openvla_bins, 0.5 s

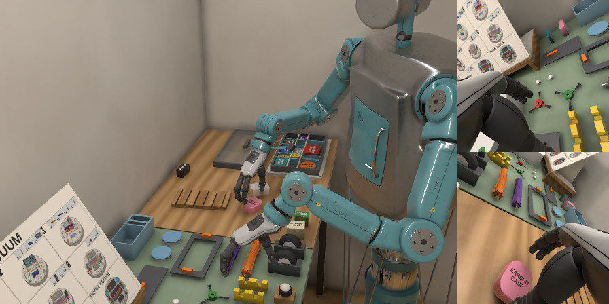R 75 131 1657, 3 90 43, -68 33 -65, 79, tips 15 0 124, 24 93 126, 6 93 125. L 50 262 1222, 3 90 43, 98 -12 18, 96, tips 15 12 123, 21 -106 124, 4 -106 125. Base. Camera 1668, -3 -90 -43

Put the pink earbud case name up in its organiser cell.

128 146 137 128 128 128 169 128 134 128 128 123 128 128 120 128 128 128 128 128 128 128 255 128 128 128 128 128 128 128 128 128 128 128 128
